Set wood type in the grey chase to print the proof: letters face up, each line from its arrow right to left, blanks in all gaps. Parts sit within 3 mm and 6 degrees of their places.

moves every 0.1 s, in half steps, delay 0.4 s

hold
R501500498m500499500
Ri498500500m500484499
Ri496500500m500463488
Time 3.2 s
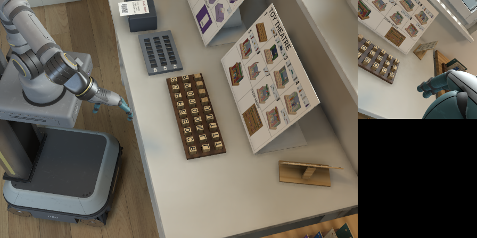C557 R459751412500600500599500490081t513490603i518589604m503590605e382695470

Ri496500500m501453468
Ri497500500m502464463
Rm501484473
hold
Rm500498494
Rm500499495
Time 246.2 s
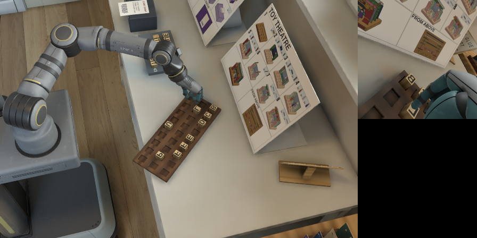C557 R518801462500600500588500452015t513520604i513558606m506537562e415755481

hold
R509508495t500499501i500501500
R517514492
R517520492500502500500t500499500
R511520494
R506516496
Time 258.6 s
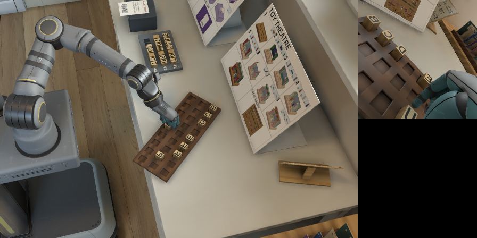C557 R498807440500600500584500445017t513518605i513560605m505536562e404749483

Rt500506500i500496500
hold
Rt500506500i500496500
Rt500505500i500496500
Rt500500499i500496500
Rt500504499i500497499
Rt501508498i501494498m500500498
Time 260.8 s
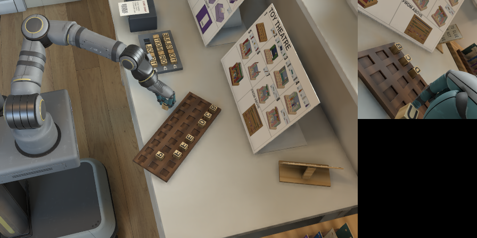C557 R494798457503600496591496459008t513525605i513555605m505537554e393749484

R464500635493466495500e458524497
R464500635493466495500e462522497
R463500632493466495500e468524497
R463500632491466496500
R463500632491466496500
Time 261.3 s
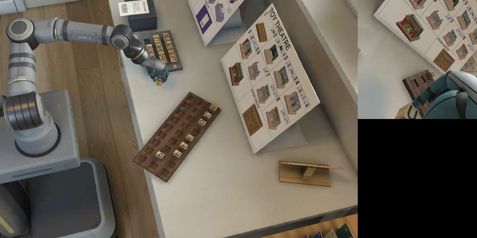C557 R487798483508599490598490481009t513525605i513555605m505538553e380754485

R464500635492466494500
R465502633492466494500
R465506633493466495500e508522506
R468510617493468497500
R475514589494472498500
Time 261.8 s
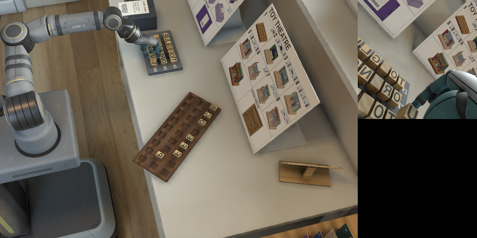C557 R480798509514598487599486504009t513525605i513555605m505538553e374759484

R484514558496480498500
hold
hold
R500500504
hold
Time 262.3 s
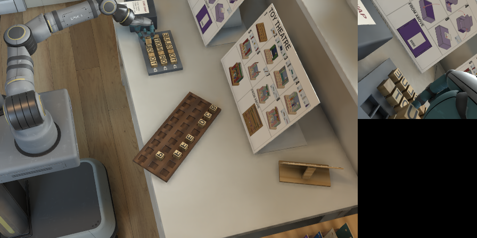C557 R473800532520597485595484526009t513525605i513555605m505538553e375762485

hold
hold
hold
hold
R501498498
hold
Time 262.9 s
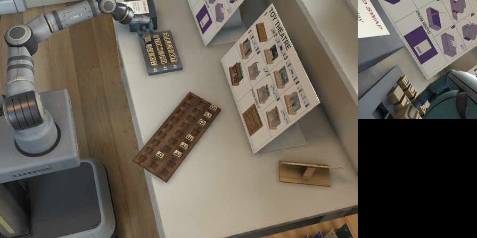C557 R473801535521597486594484529009t513525605i513555605m505538553e375763485

hold
R500508496503502493500t502511497m500500499
R500520496506506485500
R498524495506506485500
R500522496
R498518499
R497514501502500501500
R501512498509500510500
R504512495517500522500
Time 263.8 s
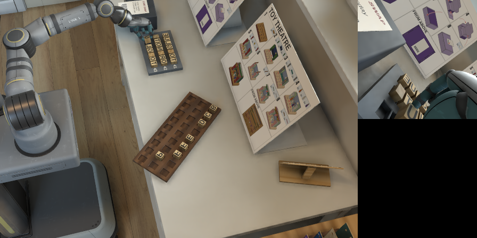C557 R473803534526596487594478526009t513525605i513555605m505538552e373766485

R511514489523500532500
R513516490526500537500
R512510492521500528500
Re520476500
hold
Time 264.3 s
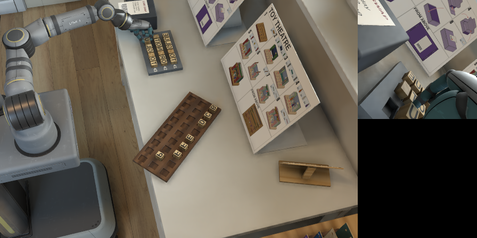C557 R472806534521598493595482525008t513526604i513556605m505537552e373766485

R501500498
hold
hold
R503494499
R503484499
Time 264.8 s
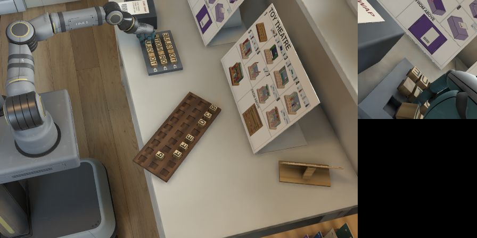C557 R473808534506600503597493524008t513526604i513555605m505537552e377758485

R503470499
R501458498
R501464498
hold
hold
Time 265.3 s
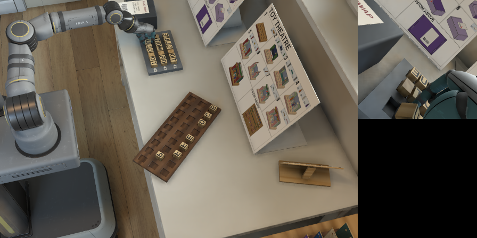C557 R473807534506600503597493524008t513526604i513555605m505537552e377757485

hold
hold
hold
R501490498
R501480498
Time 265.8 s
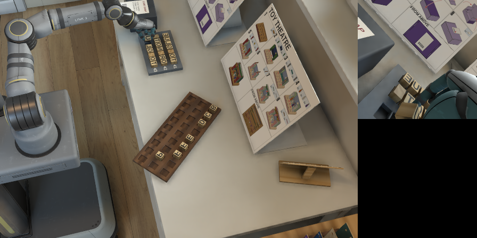C557 R473802533506600503597493524008t513526604i513555605m505537552e378755484

R501470498e502494501
R502466494498500499500e502496501
R508472477492500499500
R516480452482498497500
R523488425473498493500
R527494405467498490500
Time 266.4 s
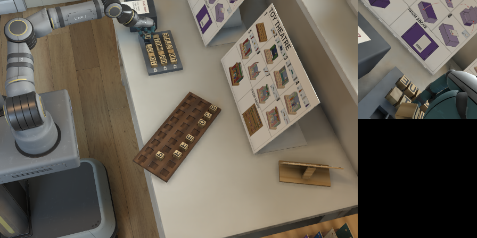C557 R473799533506600503597493524008t513526604i513555605m505537552e378754484

R530500393462498488500e489510500
R533506388459498489500e488518502
R533514386457498488500
R533518386457498488500
R532524385457498488500
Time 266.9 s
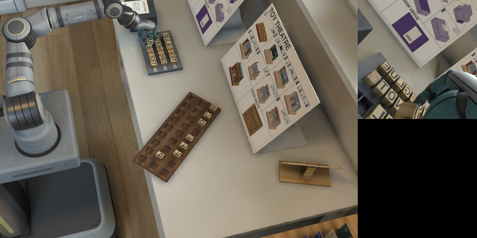C557 R477796522511599489596493526008t513526604i513555605m505537552e377753484

R532528390459498489500
R526528404465498491500e502532505
R521524426473500493500
R513516453483500495500
hold
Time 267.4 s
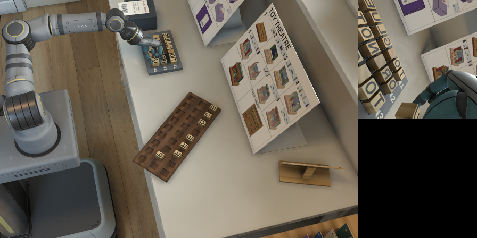C557 R484799499519591462595492529008t513526604i513555605m505537552e375756484

hold
hold
hold
hold
R500510500
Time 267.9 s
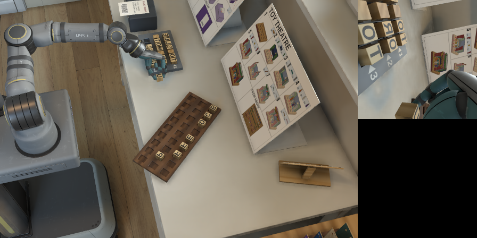C557 R487802487523583449595493531008t513526604i513555605m505537552e375761485

R500522500497502501500
R500530500
R500532500
R500528500
R501524498t500510497
R501520498
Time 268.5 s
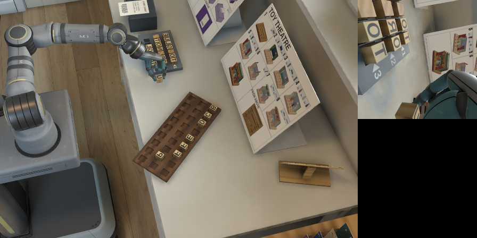C557 R487804487523583448595493531008t513526604i513555605m505537552e375762485

R501514498
hold
R501504498
hold
hold
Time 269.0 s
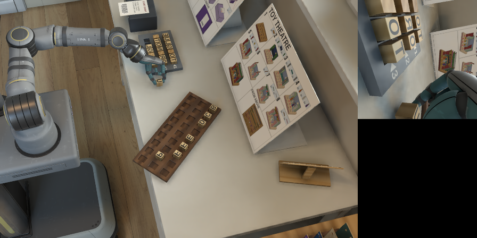C557 R487809487522582448595494530008t513526604i513555605m505537552e376765485

hold
Rt500505499i500495499
Rt501500500i500499500
Rt500499500i500501500
Rt500498500i500502500
Rt500498500
Rt500498500i500503500
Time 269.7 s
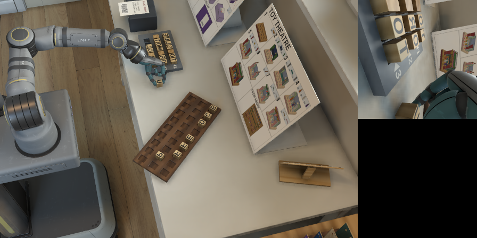C557 R487810487522582448595494530009t513526604i513556605m505537552e376765485

Rt500496500i500503500m500500501
Rt500495500m500499505
hold
Rm500500505
R501494498m500500505
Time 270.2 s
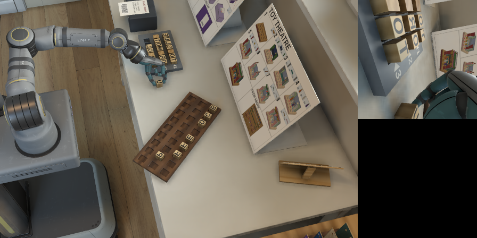C557 R487810487522582448595494530013t513522605i513559605m505537552e376765485

R501486498m500500505
R501470498
R500454500
R501448498506500502500
R501456498513500505500e502466496
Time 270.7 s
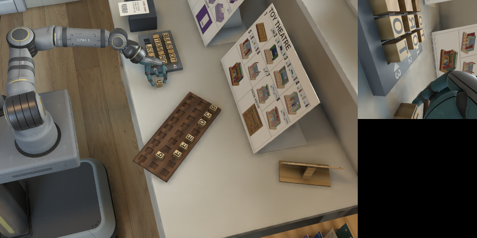C557 R487810487522582448595494530018t513518605i513561605m505537560e376765485

R502464496522500509500e505450493
R501470494529500513500
R499480493535500515500
R499494491539500516500
R499508491539500515500
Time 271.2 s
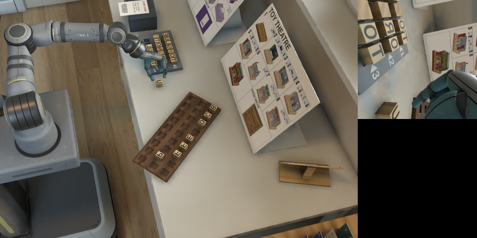C557 R487802487521585451595494530018t513518605i513561605m505536562e376760485

R499518491539500515500
R499524493540500517500
R499526493540500517500e542434472
R501524494537500516500e542440472
R501518494529500513500
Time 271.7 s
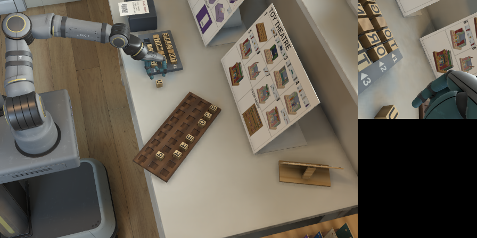C557 R486800487512595472596497529018t513518605i513561605m505536562e379747482

R502512494522500509500
hold
hold
hold
hold
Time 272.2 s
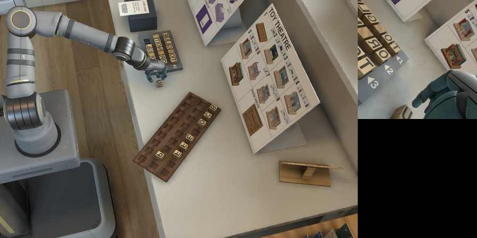C557 R486805486502600494596499529018t513518605i513561605m505536562e386734477

hold
R509500499t500501500i500499500
R515504500
R517508501
R511514500
R506514501
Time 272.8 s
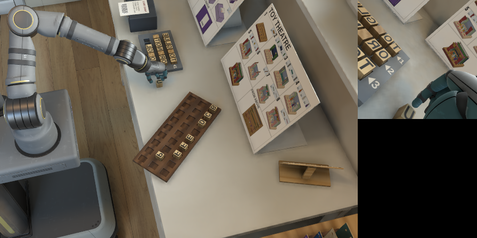C557 R485806486500600500596500529018t513518605i513561605m505536562e388731476

R503512499
hold
hold
hold
hold
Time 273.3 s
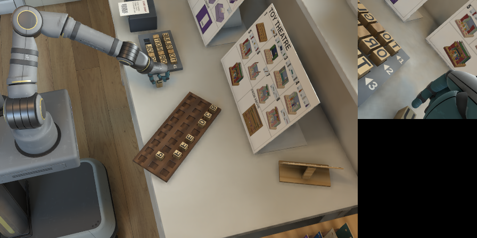C557 R488808486500600500596500529017t513519605i513560605m505536562e391732476

Rt500506500i500496500
hold
Ri500496500
Rt500505500i500495500
Rt500501500i500499500
Rt500504499i500496499
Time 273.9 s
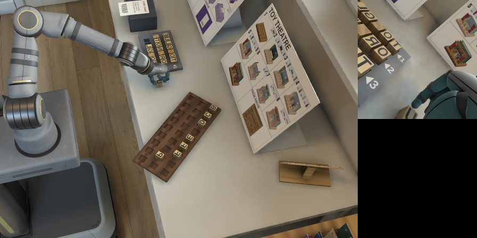C557 R488808486500600500596500529014t513521605i513558605m505536562e391732476

Rt501508497i501492497m500500498
Rt501511497i501490497m500500497
R501494498
R501486498t500511497i501490498m500500497
R500470500
R498452504m500500497
R495446517499500497500
R487450540496500494500e460516507
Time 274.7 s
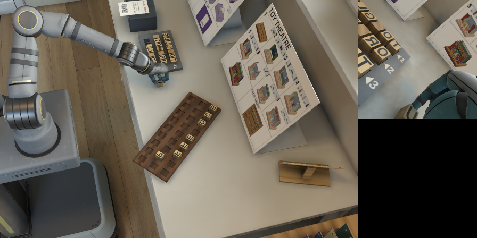C557 R488808486500600500596500529008t513525604i513555605m505537559e391732476

R480464568493500491500t501510497m500500498e449536517
R472478592492500488500e443556526
R466490610491500485500e444570530
R462496619491500485500m500501498e448578530
R462500621491500485500e456582527
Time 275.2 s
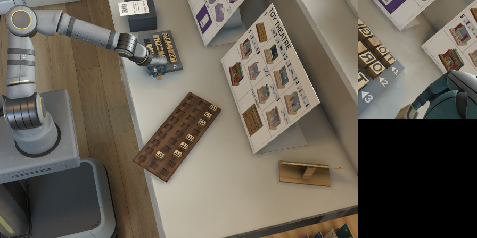C557 R486800490501600499596499529008t512526604i513555605m506537556e387731476

R462500621491500485500
R462502621491500485500
R461506622491500485500
R466512610491500485500
R473516584492500488500
